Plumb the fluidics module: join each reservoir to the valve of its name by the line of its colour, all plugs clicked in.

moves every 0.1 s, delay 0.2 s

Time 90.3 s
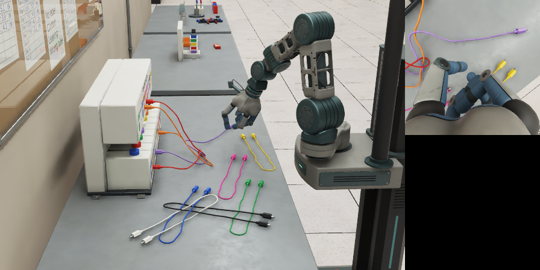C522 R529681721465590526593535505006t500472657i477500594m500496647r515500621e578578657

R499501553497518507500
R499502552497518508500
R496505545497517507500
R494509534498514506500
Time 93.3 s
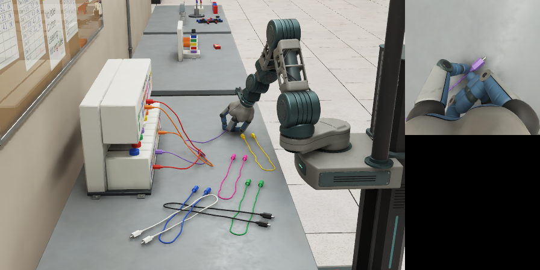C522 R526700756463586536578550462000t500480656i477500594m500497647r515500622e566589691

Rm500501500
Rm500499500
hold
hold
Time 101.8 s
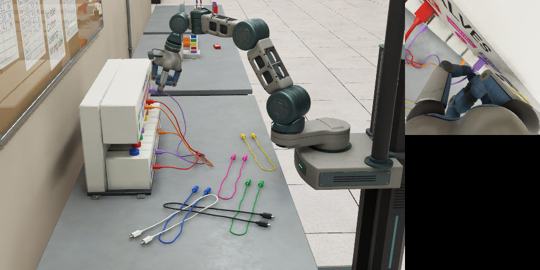C522 R459647724469595500498500600000t500484655i477500594m500499647r515500622e539588688

Rt500490500m500497500
Rt500491498
Rt500490499
Rt500494502
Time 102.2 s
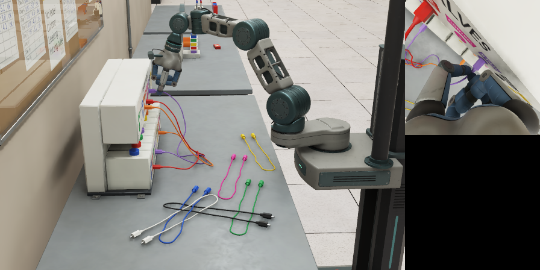C522 R459647724469595500499500600000t500478654i477500594m500497647r515500622e539588688

hold
Rt500498503
hold
R500500499
hold
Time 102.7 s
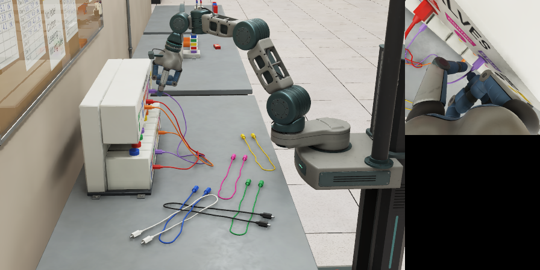C522 R459647724469595500499500600007t500472657i477500594m500497647r515500622e539588688

hold
R500499500r509500484
R504495500
R509489500r509500483
R517484501
R524481501500499500500
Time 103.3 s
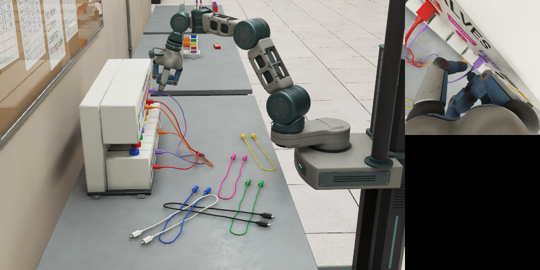C522 R461644724469595500499500600006t500472657i477500594m500496647r516500622e540587688

R527476500502491498500
R528473498505481496500
R527482491508470494500
R527492482510463492500e504498497
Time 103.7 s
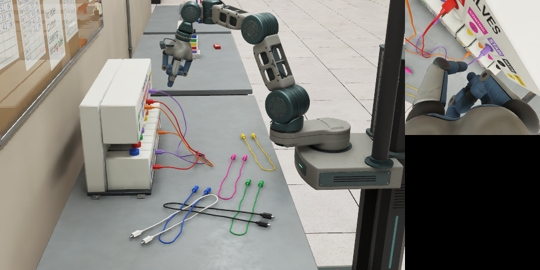C522 R472634723471596500485496599006t500472657i477500594m500496647r516500622e547582688

R527498474510459492500
R528501474508458491500
R529502474507458491500e509493488
R529502475506458491500e513492482
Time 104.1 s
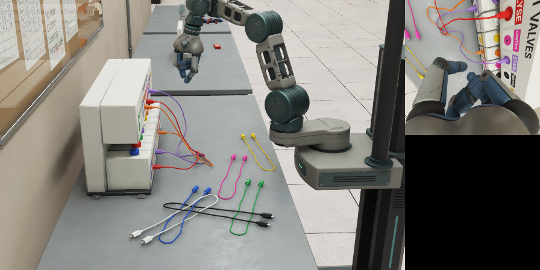C522 R484632714482598500433488573006t500472657i477500594m500496647r516500622e550581685

R529502472504457491500e515491483
R529502473503457491500e517491485
R528502476502459492500e521492489
R526502476501461492500e530493494
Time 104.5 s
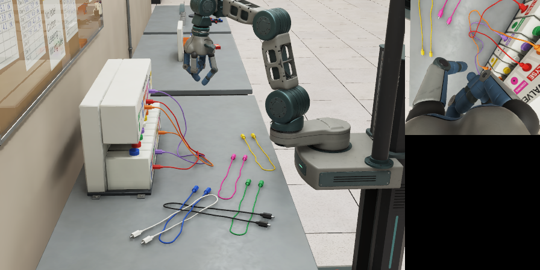C522 R496632703494600500402494519006t500472657i477500594m500496647r516500622e556578677

R521502481500469493500e531496487
R517503487499478495500e523499482
R513502487499482496500e513501482
R511499490500483497500e508501487
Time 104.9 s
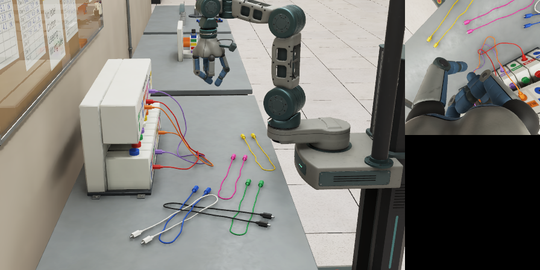C522 R506632695503600500404503473006t500472657i477500594m500496647r516500622e568576671

R510498491500484497500e506500491
R514500487499478496500
R520503481497467493500
R521508481495460492500
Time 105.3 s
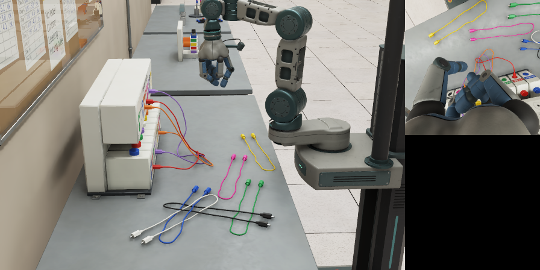C522 R511633690508600500415507447006t500472657i477500594m500496647r516500622e571576666

R518514483494459492500
R511515490495466493500
R506514496496476495500
R503513498496483496500
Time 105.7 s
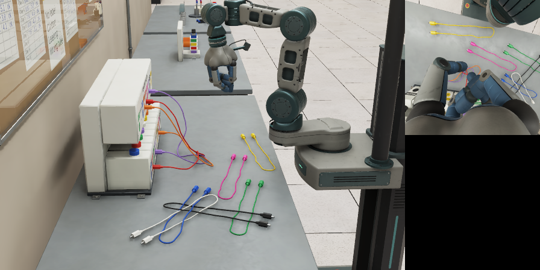C522 R519637683519598501458509410006t500472657i477500594m500496647r516500622e573576668

R501513499496486497500
R500513498496486497500
R502513500495486497500
R501514499495486497500
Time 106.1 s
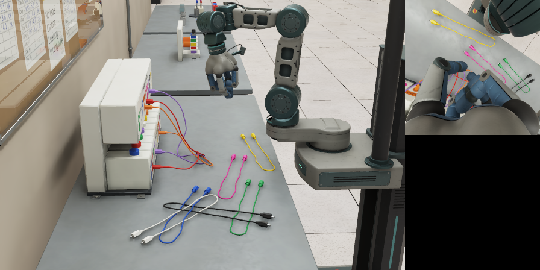C522 R520642682523597502482506402006t500472657i477500594m500496647r516500622e570576682

R500516499495485497500e496500534
R500516501495485497500e497500524
R501516500495485497500e497500516
R500516499495483497500e495501511
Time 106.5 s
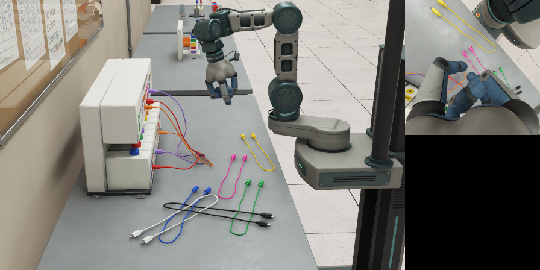C522 R520648682528596501504500400006t500472657i477500594m500496647r516500622e568576696

R499524500492475496500e487503511
R498534500488466494500
R498539500485462493500
R499539500484461492500
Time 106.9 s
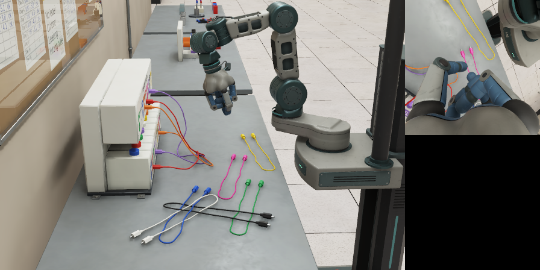C522 R520659682535594501539486409006t500472657i477500594m500496647r516500622e562577701

R499539499483462493500
R499539500482463493500
R499536500484469494500
R499533500488478496500
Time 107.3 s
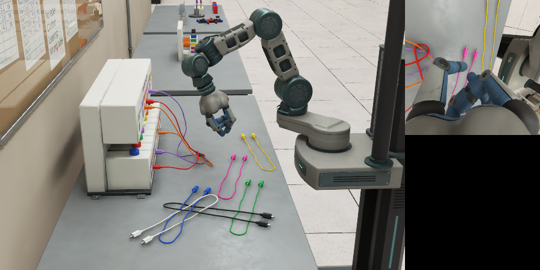C522 R520676682546589501577460451006t500472657i477500594m500496647r516500622e549584702

R500525500493488498500
R500517500
R500509500
R500504500500500501500
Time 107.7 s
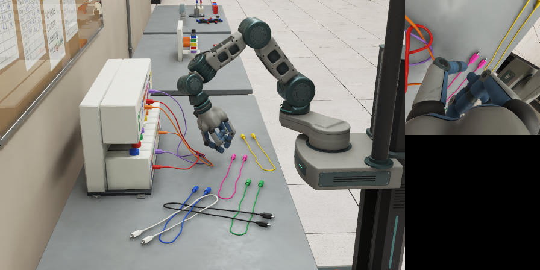C522 R520688682550587501583452473006t500472657i477500594m500496647r516500622e542590701

hold
hold
hold
Rt500513502m500517509
Rt500519497m500513505
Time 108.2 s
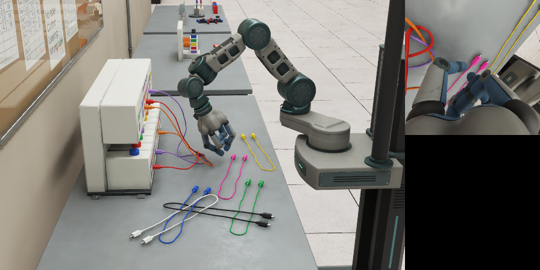C522 R520689682549587501584453473006t500472657i477500594m500496647r516500622e542591701

Rt500521495m500513505
Rt500524489m500512503
Rm500513504
Rm500514503
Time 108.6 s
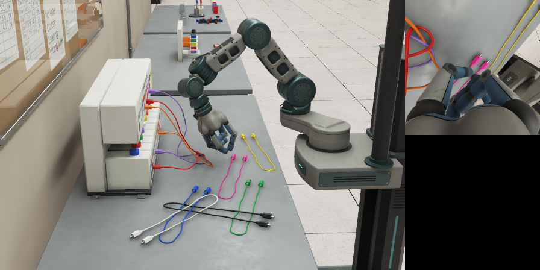C522 R520689682549587501584453473000t500495653i477500594m500512653r516500622e542591701

Rm500512502
hold
hold
hold
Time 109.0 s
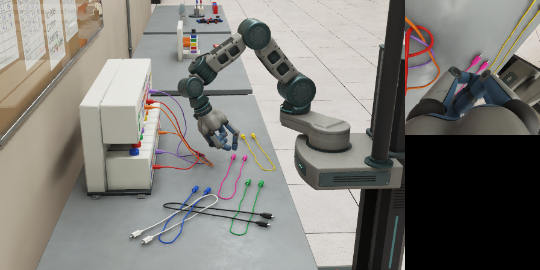C522 R520689682549587501584453473003t500505648i477500594m500527657r516500622e542591701

R500505500r507500487
R500511500
R500516500500499500500
R500519500
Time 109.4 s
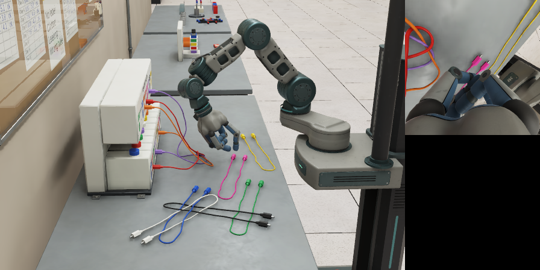C522 R520691682549587501584453473005t500505648i477500594m500529657r516500622e541592701

R500518500
R500514500
R500510500
R500506500
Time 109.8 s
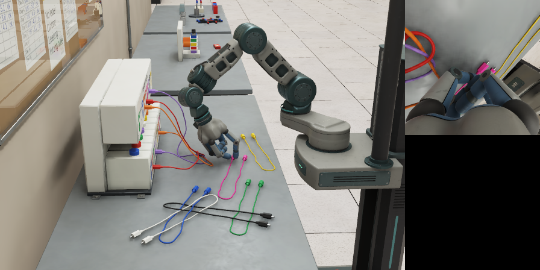C522 R520698682550587501584452474005t500505648i477500594m500529657r516500622e539595699

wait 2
Rt500501500
R500500500
Rm500493501
Rm500488497
Rm500484493
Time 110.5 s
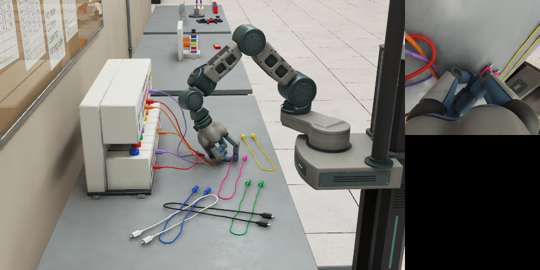C522 R520700682549587501584453474004t500506648i477500594m500529657r516500622e538595699

Rt500501499m500484493
Rm500484492
hold
Rm500485492
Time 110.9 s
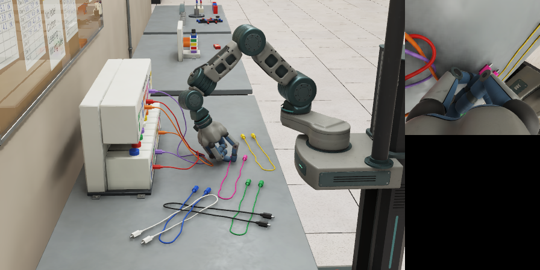C522 R520700682549587501584453474000t500505648i477500594m500521656r516500622e538595699

Rt500503498
Rt500504497
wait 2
R500496500
R500491500501501502500
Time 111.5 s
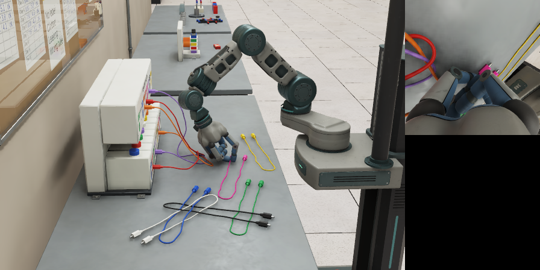C522 R520700682549587501584452474000t500505648i477500594m500520656r516500622e538595699

R500486502502503505500t500501499
R500483503503506509500t500502499
R500483504503508512500t500503498
R500484505503509513500t500505498
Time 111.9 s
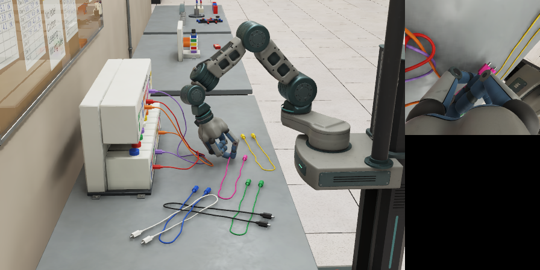C522 R520695682543590501586460469000t500504648i477500594m500519655r516500622e544591701

R500485505503509513500
R500485505502509513500t500507497
R500488504502507510500t500507496
R500492502501505507500t500507495
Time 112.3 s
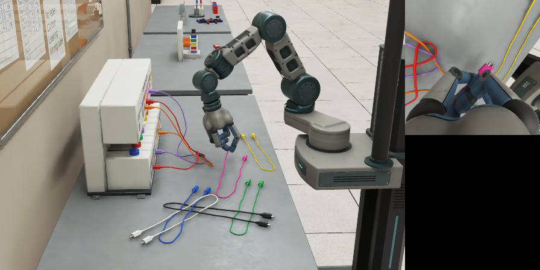C522 R519688684524597500587479456000t500506649i477500594m500520656r516500622e559583704

R500497500t500506494
Rt500506493
Rt500505492
Rt500502497
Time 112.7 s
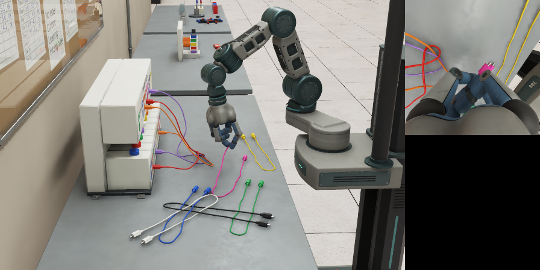C522 R519686685518598500586485452000t500506648i477500594m500521656r516500622e563582705

Rt500502499
Rt500502500
hold
Rt500501500
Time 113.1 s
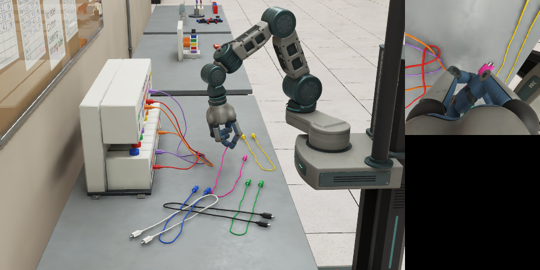C522 R519686685518598500586484452000t500505647i477500594m500520656r516500622e563582705

Rr509500483
R502500500501503501500
R505500500502508501500
R510499502503516502500
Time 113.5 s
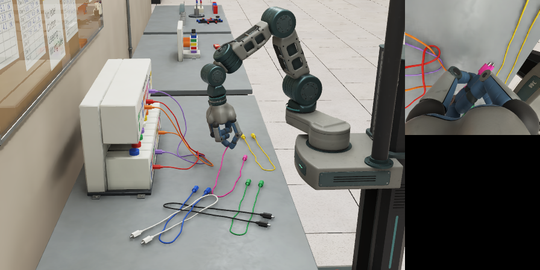C522 R519686685518598501585485450000t500505648i477500594m500520656r516500622e564581705

R515499504504525503500
R517498507505533504500
R516498511505538505500
R511497516504540506500
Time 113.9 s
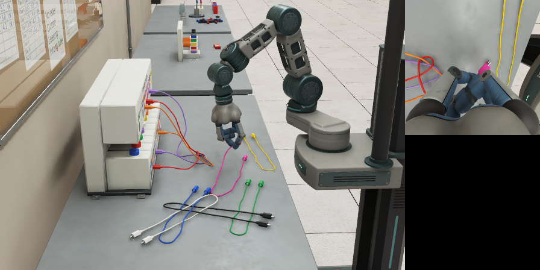C522 R525686687513599501563492423000t500505648i477500594m500520656r516500621e571579707

R508496521504540505500
R504496524503541505500
R501496526502541505500
R501495528502541505500
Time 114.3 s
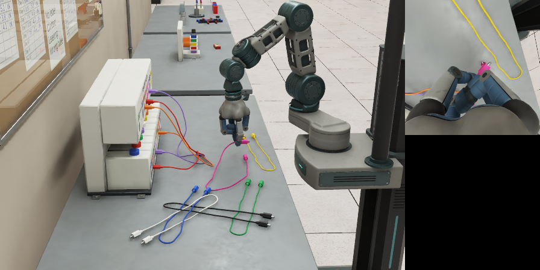C522 R528684695505600501508500400000t500505648i477500594m500520656r516500621e581577712

R500495528501541505500
R500495527500541505500
R500495527499540506500
R500495527499540506500
